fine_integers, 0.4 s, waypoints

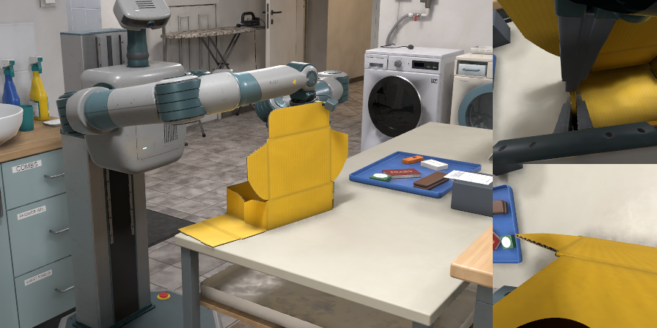R 606 69 87, 6 20 -98, -23 -95 -21, 0. L 589 75 24, 56 -13 -82, -24 -97 -1, 9. Base. Camera 1412 -1330 570, -57 78 -28, 81 59 0
60580,6921,8735,-29150,3528,-509,0,58854,7492,2390,29137,-3556,9173,923,0,0,0

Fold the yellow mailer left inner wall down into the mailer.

60462,6228,8588,-26682,3230,-719,36,58718,7369,1305,29142,-3409,9087,44,-9,1,-2
